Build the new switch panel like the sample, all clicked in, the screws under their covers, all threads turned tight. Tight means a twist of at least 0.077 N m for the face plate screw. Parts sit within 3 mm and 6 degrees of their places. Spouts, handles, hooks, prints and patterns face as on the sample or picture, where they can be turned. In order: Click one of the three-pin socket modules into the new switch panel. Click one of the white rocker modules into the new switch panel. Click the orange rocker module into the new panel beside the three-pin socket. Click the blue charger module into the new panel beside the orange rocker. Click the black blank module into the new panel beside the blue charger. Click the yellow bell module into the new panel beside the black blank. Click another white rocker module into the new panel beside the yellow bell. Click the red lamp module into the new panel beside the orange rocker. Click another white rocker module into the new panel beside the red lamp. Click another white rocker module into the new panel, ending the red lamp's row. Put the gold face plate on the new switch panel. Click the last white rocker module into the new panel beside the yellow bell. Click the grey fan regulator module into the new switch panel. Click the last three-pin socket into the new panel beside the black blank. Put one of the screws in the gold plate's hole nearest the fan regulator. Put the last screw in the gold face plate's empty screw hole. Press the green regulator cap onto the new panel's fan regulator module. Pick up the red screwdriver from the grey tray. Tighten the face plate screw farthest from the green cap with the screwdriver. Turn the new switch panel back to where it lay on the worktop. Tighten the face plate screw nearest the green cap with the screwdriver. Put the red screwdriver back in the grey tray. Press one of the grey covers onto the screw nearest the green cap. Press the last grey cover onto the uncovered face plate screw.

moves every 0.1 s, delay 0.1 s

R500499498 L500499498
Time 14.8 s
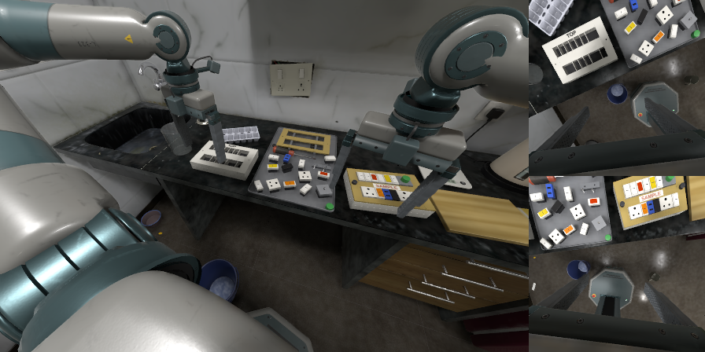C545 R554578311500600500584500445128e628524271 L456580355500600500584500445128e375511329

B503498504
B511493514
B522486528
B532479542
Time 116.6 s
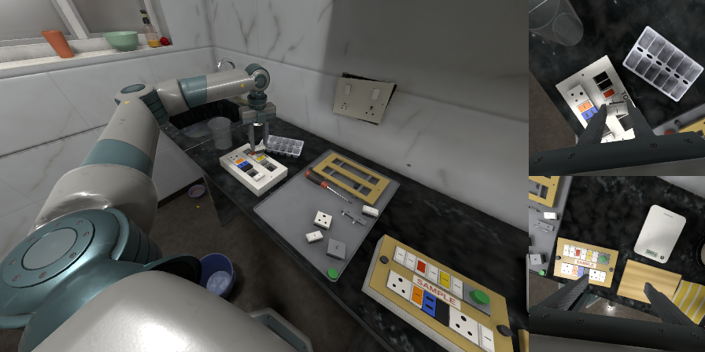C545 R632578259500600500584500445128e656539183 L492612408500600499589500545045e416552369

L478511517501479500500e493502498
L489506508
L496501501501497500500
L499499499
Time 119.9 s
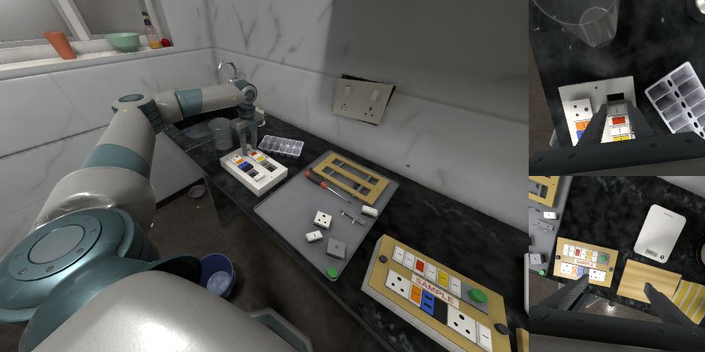C545 R633578260500600500584500445128e657539184 L483626417500600500572500569045e413558368

L499501499
L499500499
L499500499500500500512
hold
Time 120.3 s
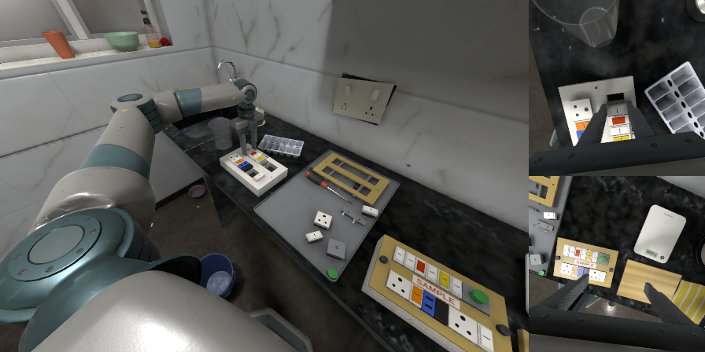C545 R632578259500600500584500445128e657539183 L482626416500600500572500569045e412557367

hold
hold
L500495498
L502484496500501500500
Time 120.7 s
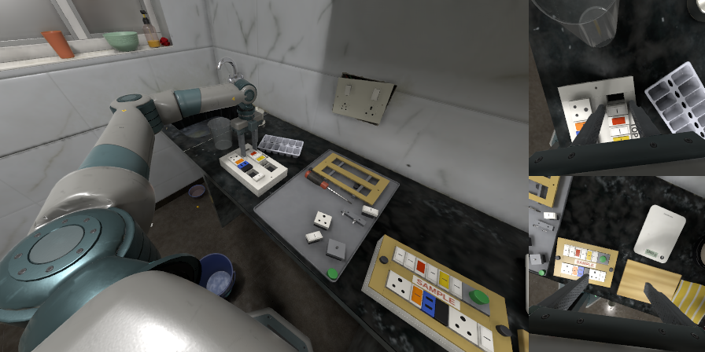C545 R632578259500600500584500445128e656539183 L482626415500600500572500569057e412557367

L505473490500503500500
L514473473500506500500
L524482455500507500500e503492502
L531492442499508500500e506495503
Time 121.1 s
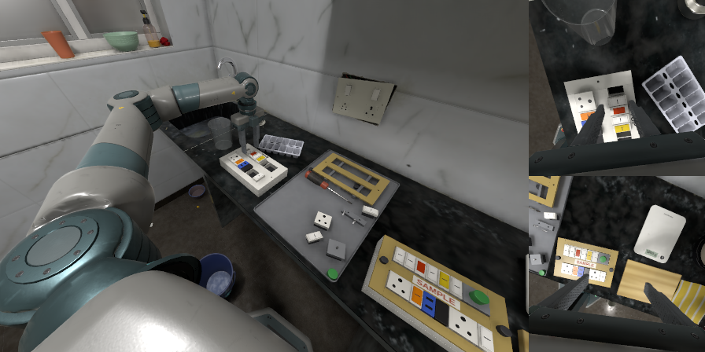C545 R632578259500600500584500445128e656539183 L485619411500600500575500566057e412555367

L534497437499508500500
L535499435499508500500
L535499435499508500500
L535499435499508500500
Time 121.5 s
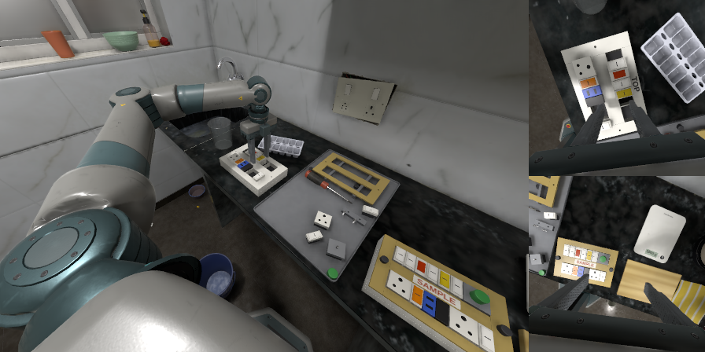C545 R632578259500600500584500445128e656539183 L495617393500600500580500560057e414553368

L535500435499509500500
L534500435499509500500e532499510
L534500435499509500500
L534499436499508499500
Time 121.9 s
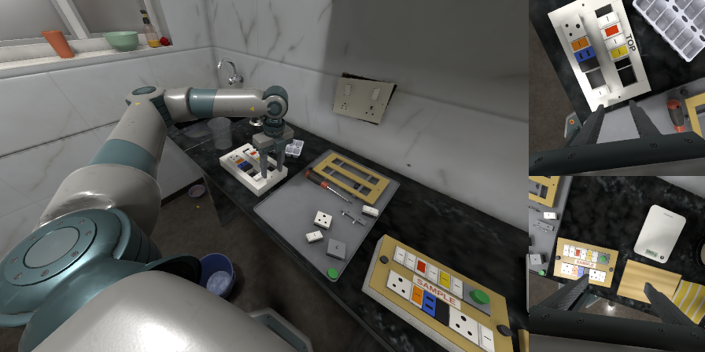C545 R632578259500600500584500445128e656539183 L508618369499600500586500551057e422554370

L535499436499508499500
L535499436499508499500
L534500436500509500500e558499508
L534500436500509500500e562498504
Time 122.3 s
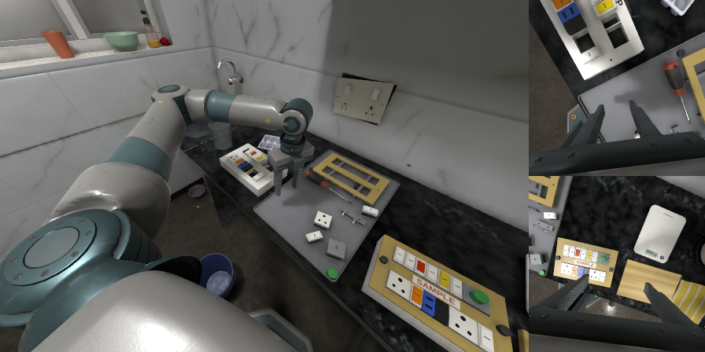C545 R632578259500600500584500445128e656539183 L518618351500600500590500544057e437554374

L534500436500509500500
L534502436499508500500
L532507439499508500500
L525516451499507499500
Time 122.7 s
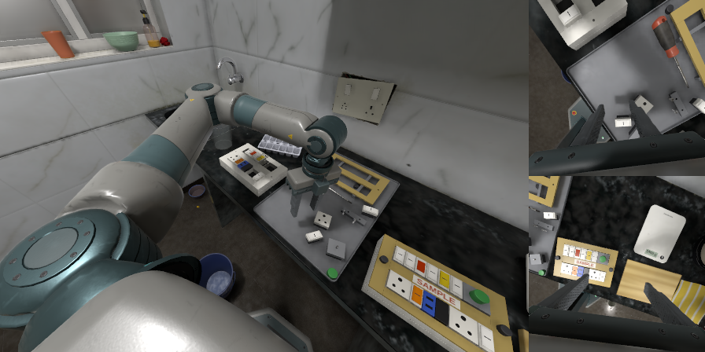C545 R632578259500600500584500445128e656539183 L531618327499600501594500533057e459553374

L517522466499506499500
L508520482
L502514492
hold
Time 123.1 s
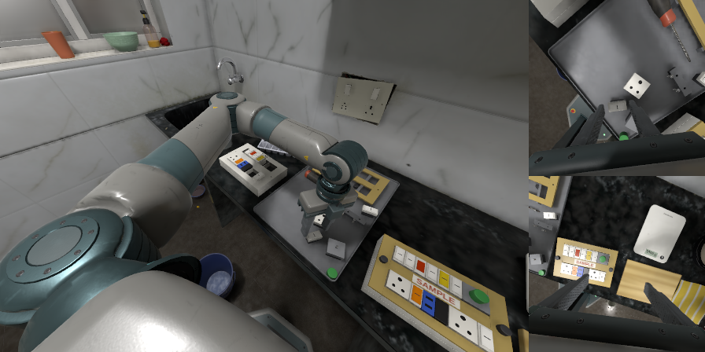C545 R632578259500600500584500445128e656539183 L537624316500600500596500527057e474558372

L499503499
hold
hold
hold
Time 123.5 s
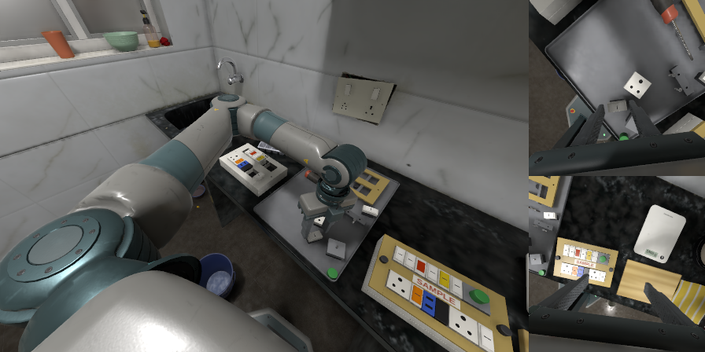C545 R632578259500600500584500445128e656539183 L537626316500600500596500527057e474559372

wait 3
L498499500
hold
hold
L498504499
L499509498
L499513498
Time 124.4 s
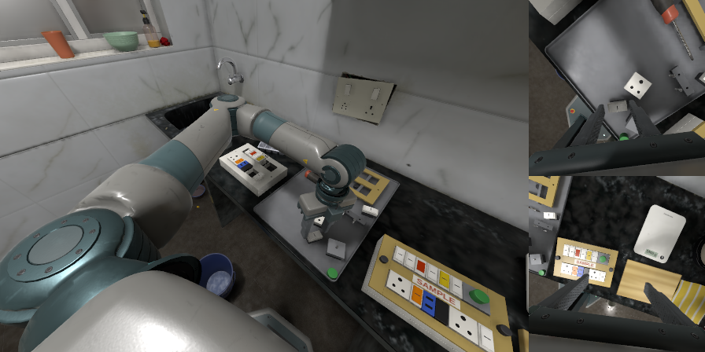C545 R632578259500600500584500445128e656539183 L537626316500600500596500527057e474559372

L499513499
L499509499
hold
hold
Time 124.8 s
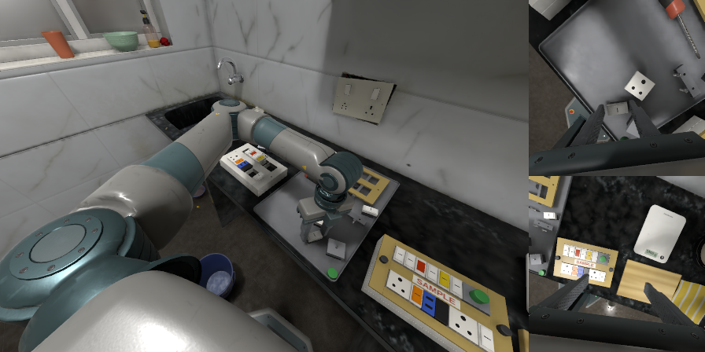C545 R632578259500600500584500445128e656539183 L537630315500600500596500527057e474563372

hold
L499499500501500500460
L499499500501500500460
L499499500500500500460
L499499500500500500490
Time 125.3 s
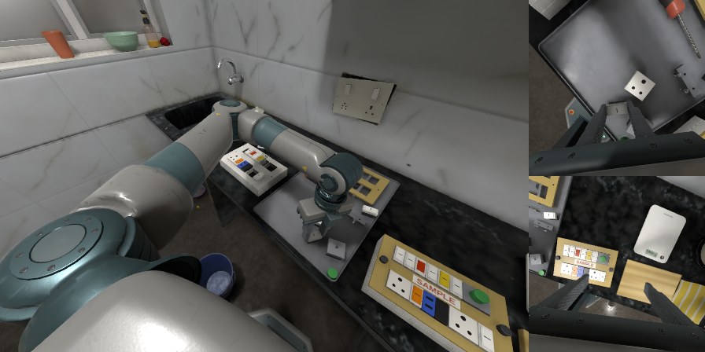C545 R632578259500600500584500445128e656539183 L537630315500600500596500527045e474563372

L499490500500500500490e500491501
L499474500500500500490e500478502
Re500500502 L496458504500499500500e494470503
L491450513500497500500e483466504
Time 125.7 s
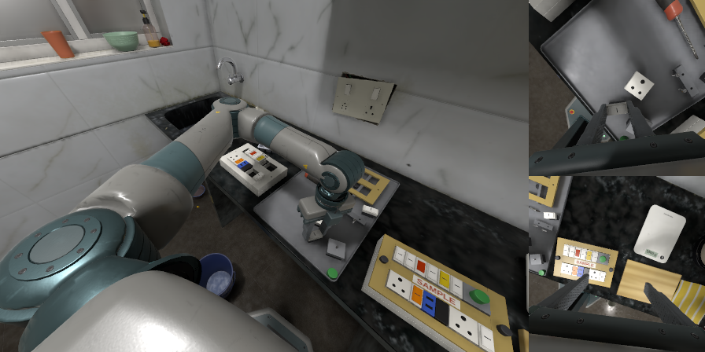C545 R632578259500600500584500445128e656539183 L537628315500600500596500527045e475560372

Re500499503 L482456528500495500500
L473470544500493500500
L466484555499492500500
L464493561500492500500
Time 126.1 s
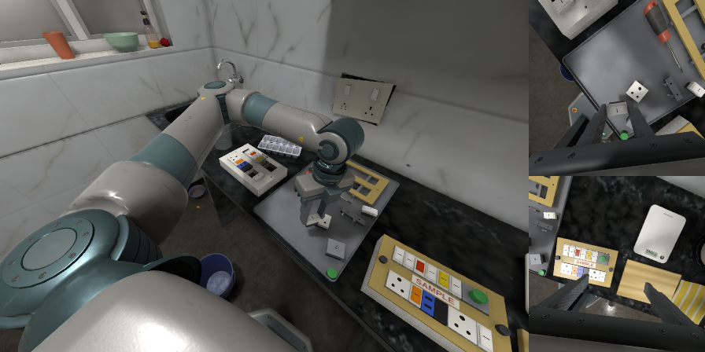C545 R632578259500600500584500445128e656539183 L534615321500600500595500530045e465551374

L463497562500492500500e432501500
L463499562501492500500e439499496
L462499563501492500500
L462500563501492500500
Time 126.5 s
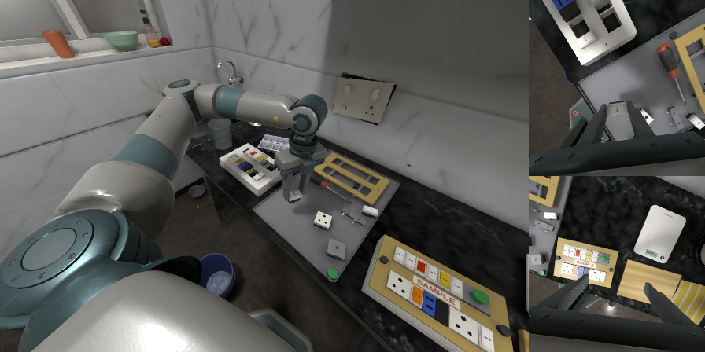C545 R632578259500600500584500445128e656539183 L522612343500600499592500540045e442551374

L462499563501492500500
L463500563501492501500
L463499562501492501500
L463499562501492500500
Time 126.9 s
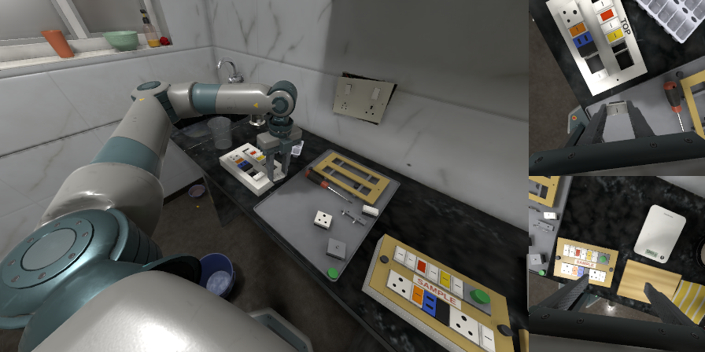C545 R632577259500600500584500445128e656539183 L510612365500600499587500548045e425551371

L463499562501492500500e473498491
L462500562501492500500
L463500562501492500500
L463500562501492500500
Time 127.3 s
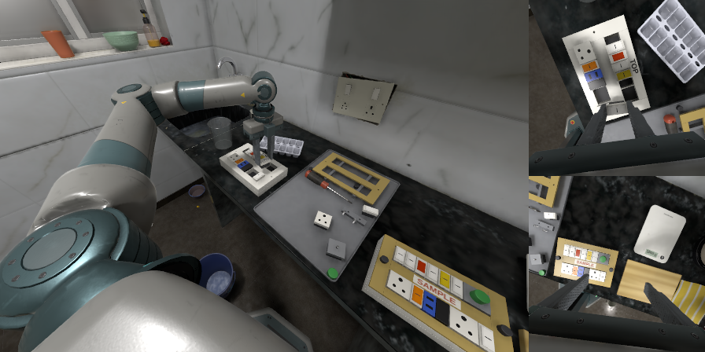C545 R632578259500600500584500445128e656539183 L498612386500600499583500556045e415552368

L463499563501492500500
L463500563501492501500
L467504557501492501500
L472510547501493501500
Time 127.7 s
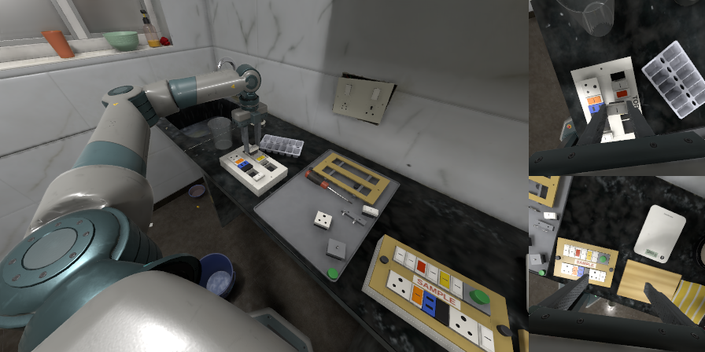C545 R632578259500600500584500445128e656539183 L487612404500600499578500563045e411552366

L481512532501494500500
L490509517
L496503507
L499500501
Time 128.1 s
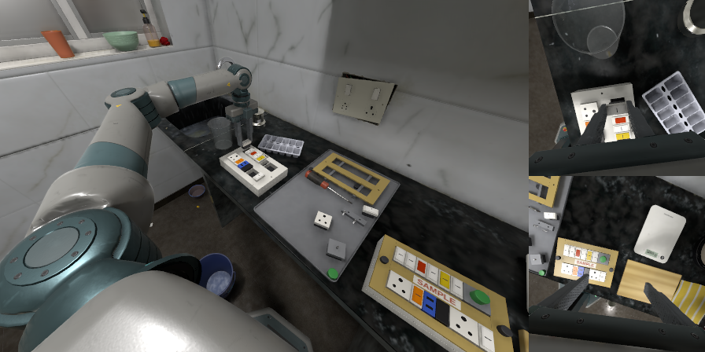C545 R632578259500600500584500445128e656539182 L478616420500600499572501569045e411554367

hold
hold
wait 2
L501499499
L502499498
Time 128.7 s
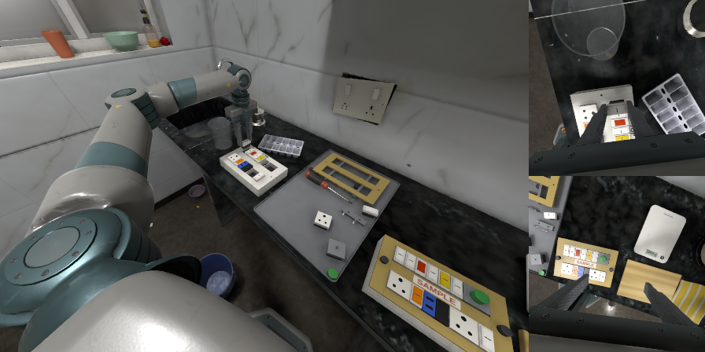C545 R632578259500600500584500445128e656539183 L478616420500600500572500569045e411554367

hold
hold
hold
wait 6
L500504498501500500500
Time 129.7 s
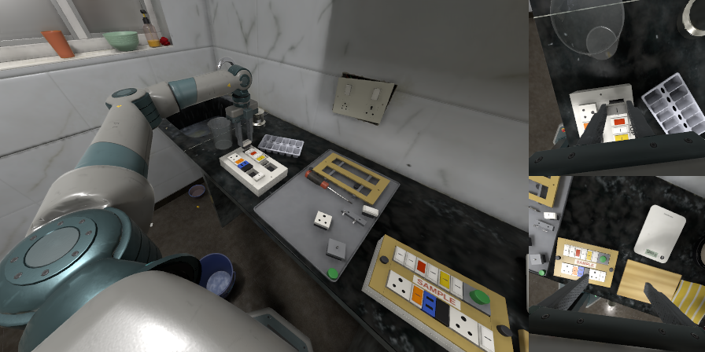C545 R632578259500600500584500445128e656539183 L478616420500600500572500569045e412554367

L500509498
L499514498
L499516498
L500518499
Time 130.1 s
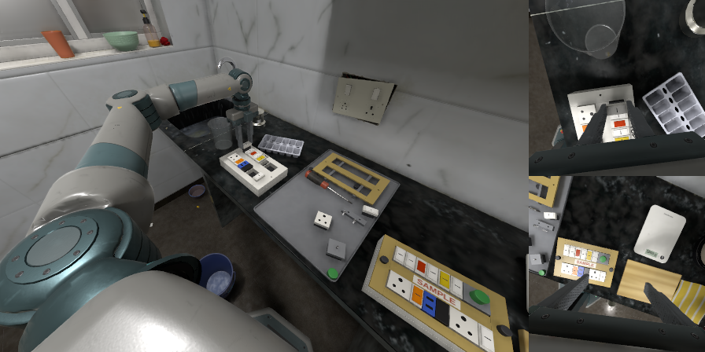C545 R632578259500600500584500445128e656539183 L478619420500600500572500569045e411555367

L500519499
L500521499
L499524499e504506502
L499519499
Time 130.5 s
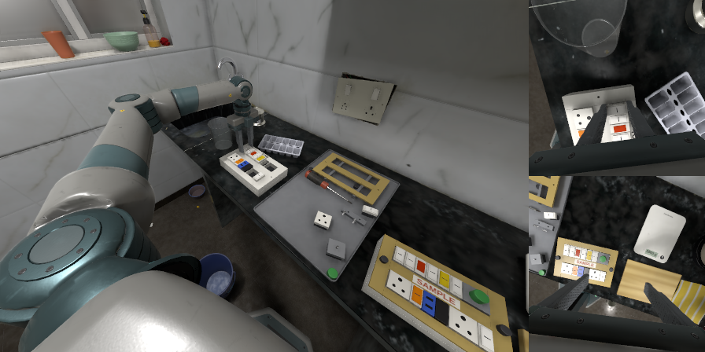C545 R632578259500600500584500445128e656539183 L478625420500600501572499569045e411557367

L499516499
hold
hold
hold
L499507499
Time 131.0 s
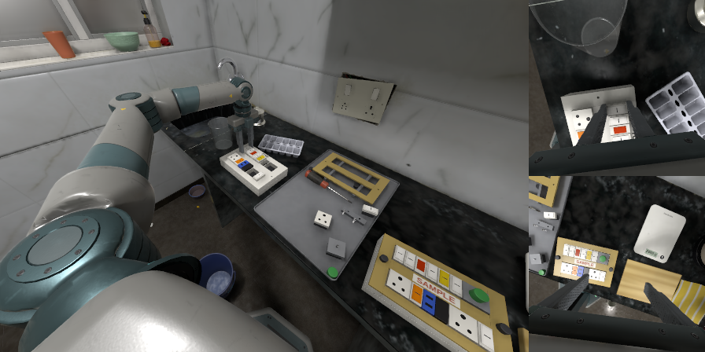C545 R632577260500600500584500445128e657539184 L479625421500600500572500570045e412556368

L499501499
L499499499
L499499499500500500512
hold
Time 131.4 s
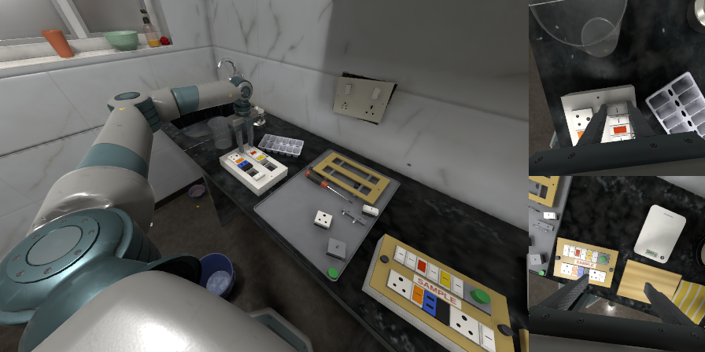C545 R632577259500600500584500445128e656539183 L478625420500600500572500570048e411556367

hold
hold
L500496499
L503485498
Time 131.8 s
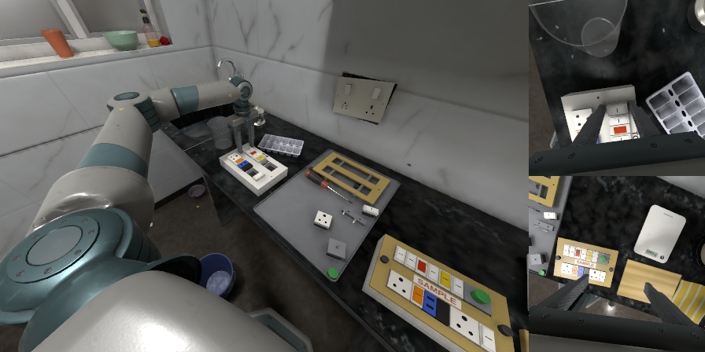C545 R632577259500600500584500445128e656539183 L478625420500600500572500570057e411556367

L509473496
L527472489
L546481482
L560492476
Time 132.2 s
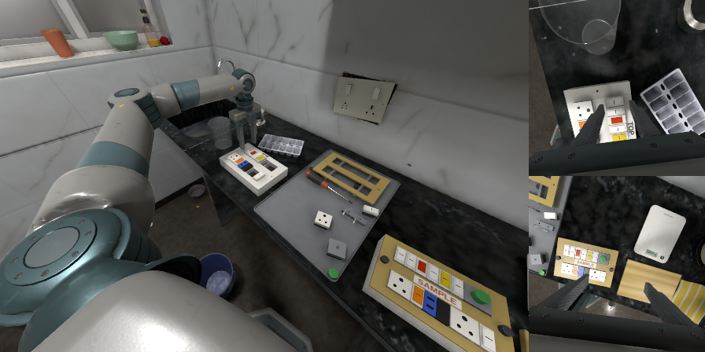C545 R632577259500600500584500445128e657539183 L483618418500600500572499570057e413554367

L565497475499500501484
L566498474
L566499474500500500500
L566499473e551499509
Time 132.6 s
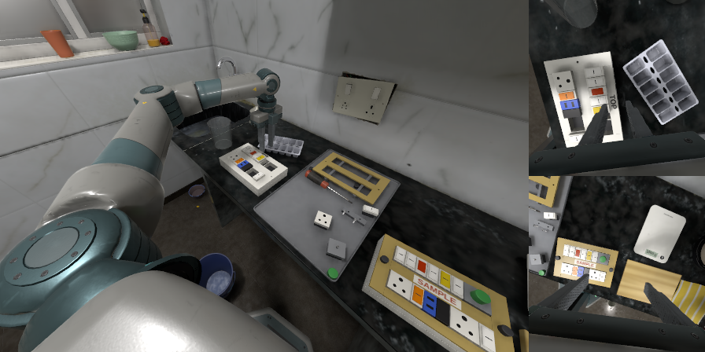C545 R632577259500600500584500445128e656539183 L502617411499600500572501570041e427553372

L566499474e553498507
L566499474
L566499474
L566499474
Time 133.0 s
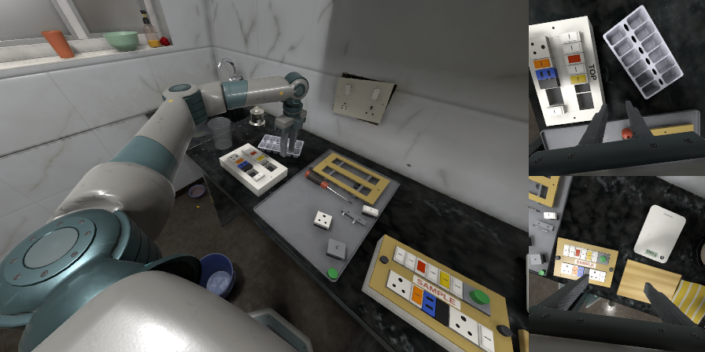C545 R632578259500600500584500445128e656539183 L527617401499600500572500570041e444553374

L566499474
L566499474
L566499474
L566499474
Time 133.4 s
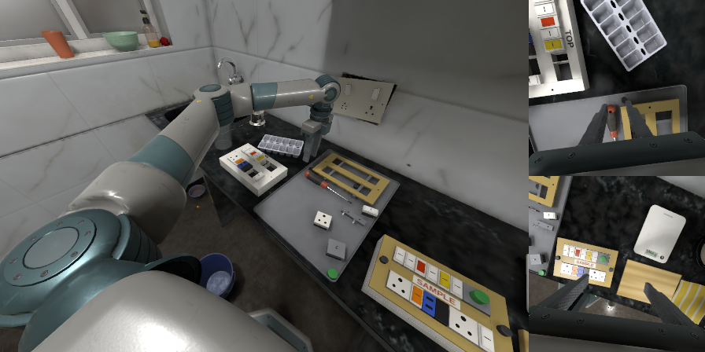C545 R632578259500600500584500445128e656539183 L549617393499600500572501570041e464553374

L566499474
L565499474
L565500474
L565500475
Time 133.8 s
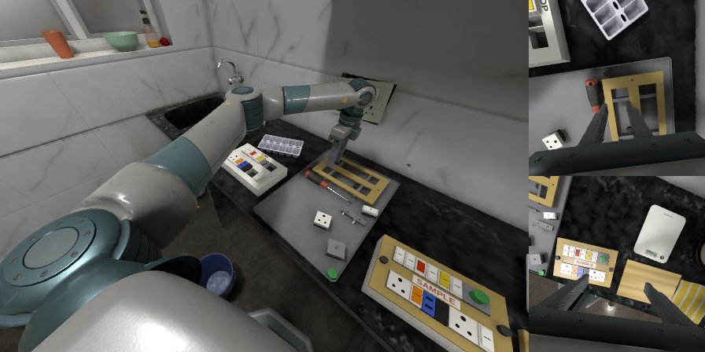C545 R632578259500600500584500445128e656539183 L571617384499600500572501570041e485553369

L563503475
L553509479
L540516484
L523514491
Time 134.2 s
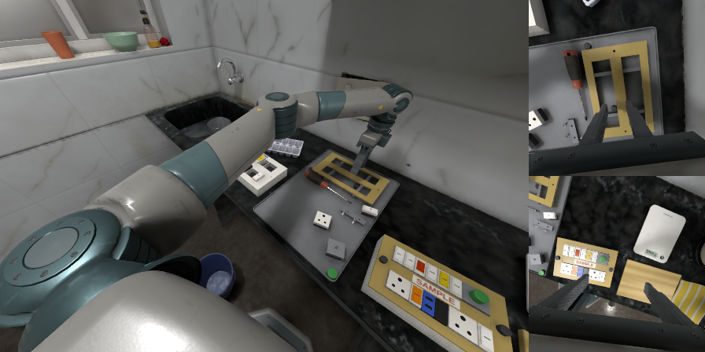C545 R632578259500600500584500445128e656539183 L591619377499600500572501570041e507553359

hold
L501502499
hold
hold
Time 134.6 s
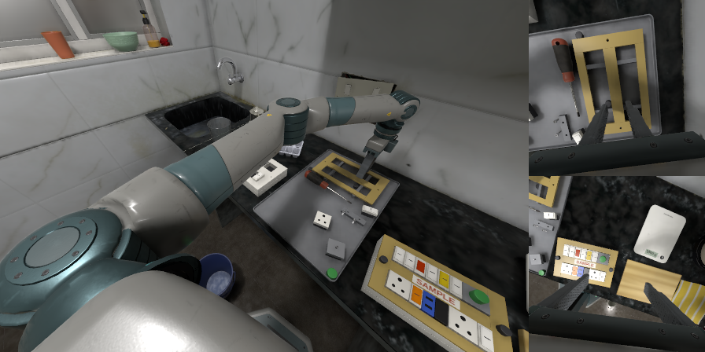C545 R632578259500600500584500445128e656539183 L596622375499600500572500570041e513555355

hold
hold
hold
L497499500
hold
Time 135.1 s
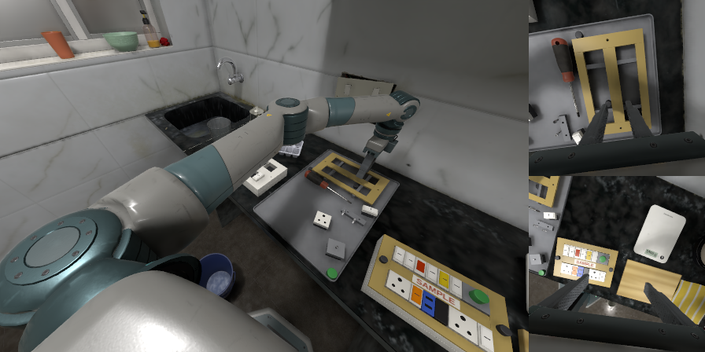C545 R632578259500600500584500445128e656539183 L596622375500600500572500570041e513555355

L497499500
hold
hold
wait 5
L499506499
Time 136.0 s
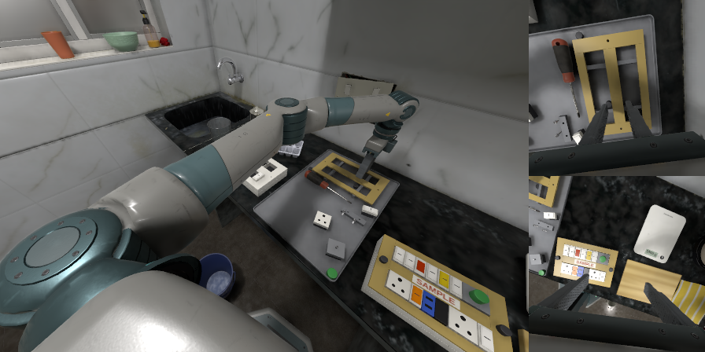C545 R632578259500600500584500445128e656539183 L595622376500600500572500570041e512555355

L499514499
L499520499
L500520499500501499500
L499517499
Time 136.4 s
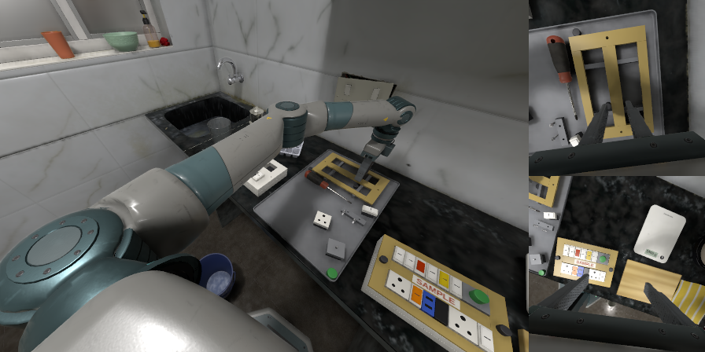C545 R632578259500600500584500445128e656539183 L596626375500600500572500570041e512558355

L499515499
L498510500
hold
hold
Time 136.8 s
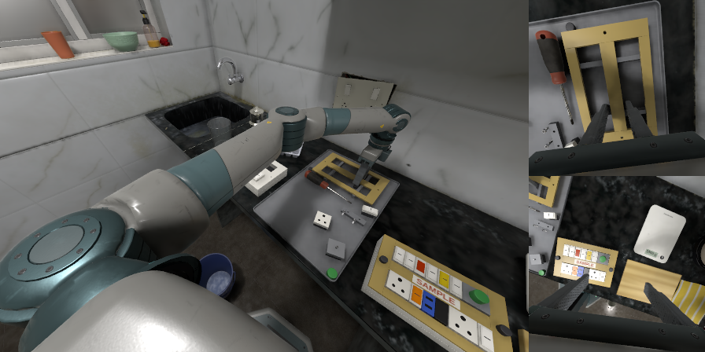C545 R632578259500600500584500445128e656539183 L596632375500600500573500569041e512561355

hold
L498499499500500500460
hold
hold
hold
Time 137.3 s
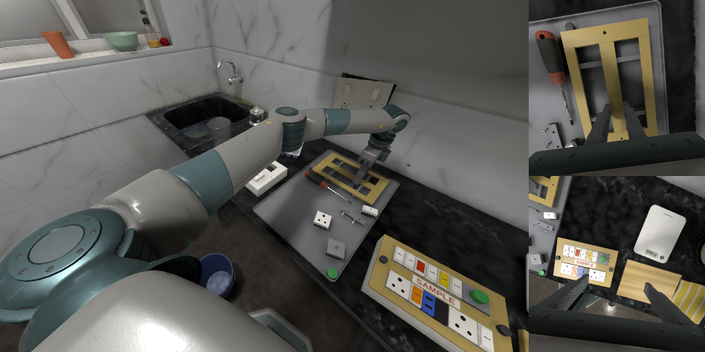C545 R632578259500600500584500445128e656539183 L596632375500600500572500569028e512561355

L499491500
L499476500
L491463501500499500500
L477458502
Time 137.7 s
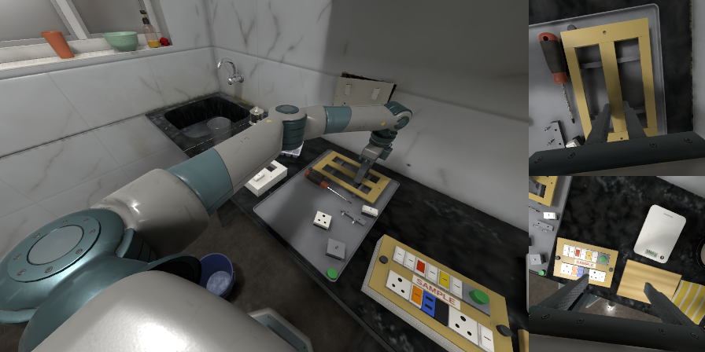C545 R632578259500600500584500445128e656539183 L596628375500600500572500569028e512560355

L459465504
L445476507
L436488508
L432495509
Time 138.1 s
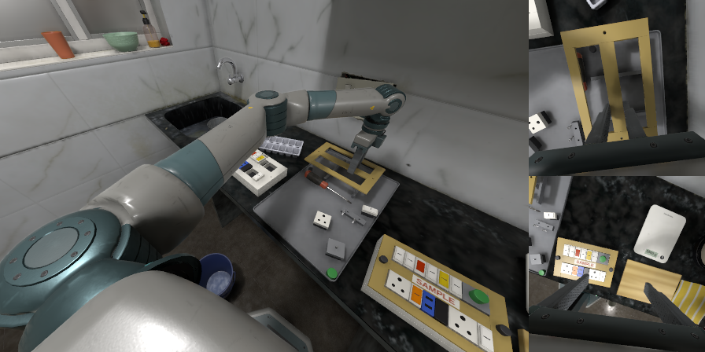C545 R632578259500600500584500445128e656539183 L586618377501600501572499570028e500554363

L431498508
L430499508
L430499508
L430499508
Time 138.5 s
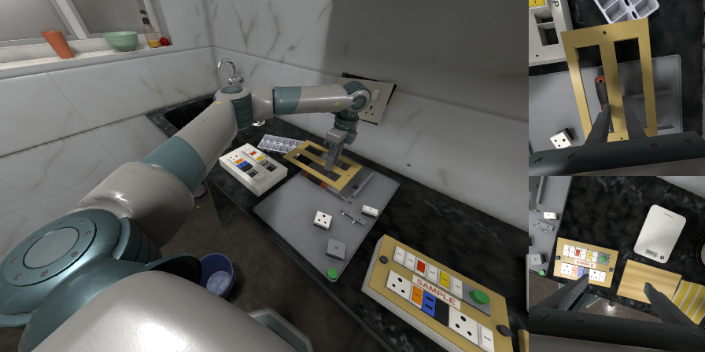C545 R632578259500600500584500445128e656539183 L561617380501600501572499569028e478554371

L431500508
L431500508
L431500508
L431499508e438497499
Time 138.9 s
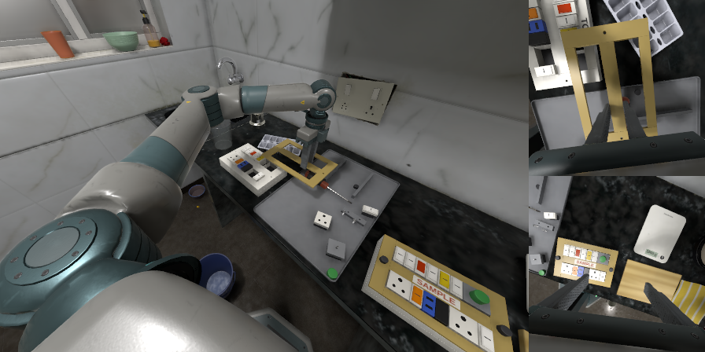C545 R632578259500600500584500445128e656539183 L538617383501600500572499569028e456554374

L431499508
L431499509
L432499509
L432500508
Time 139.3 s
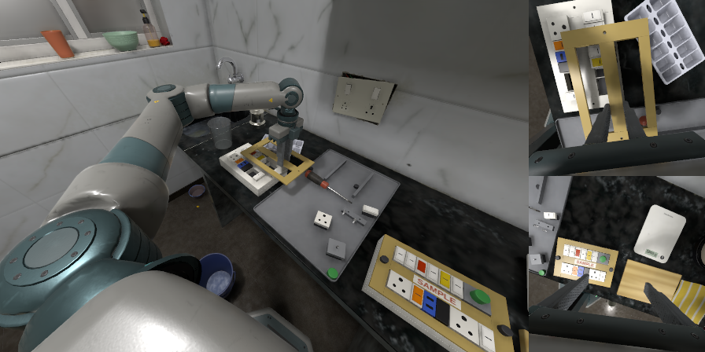C545 R632577259500600500584500445128e656539183 L516617386501600500572499569028e434553373

L438503507
L448508506
L463509504
L479507502500500501500
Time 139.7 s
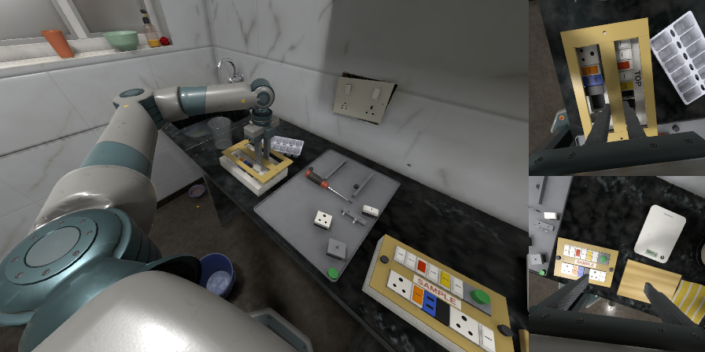C545 R632577259500600500584500445128e656539183 L498618389501600500572499569028e415554368

hold
hold
hold
hold
hold
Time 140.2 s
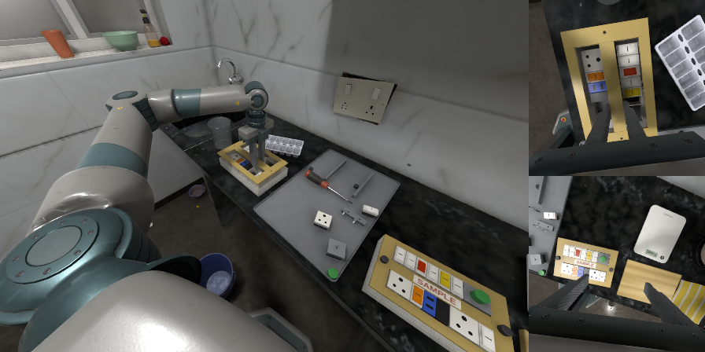C545 R632577259500600500584500445128e656539183 L493620389500600500572500569028e411555367

hold
L501499499
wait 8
L500502500
L501505500500501500500
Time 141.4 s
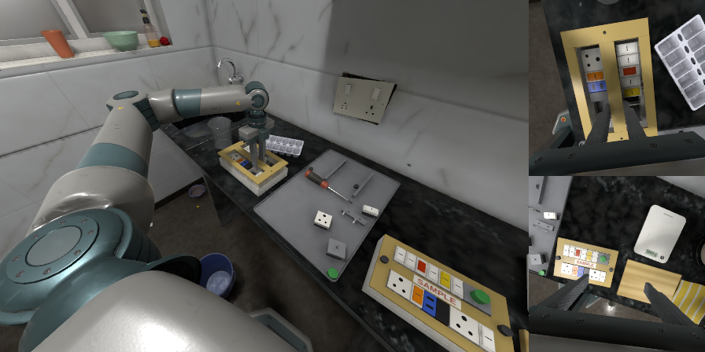C545 R632577259500600500584500445128e656539183 L493620389500600500572500569028e411555367

L501509500
L500511499
L499512499
L499512499
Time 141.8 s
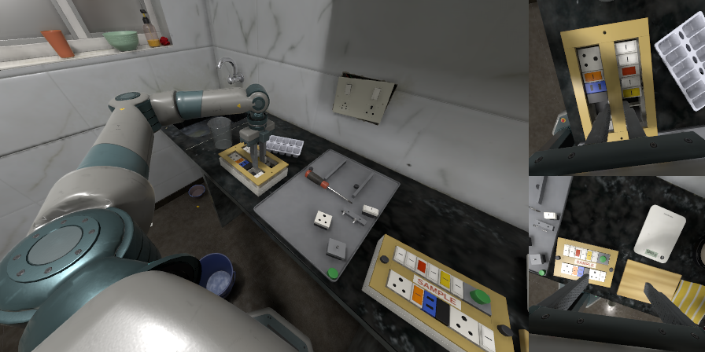C545 R632577259500600500584500445128e656539183 L494623390500600500573500569028e412556367

L499511499
hold
hold
hold
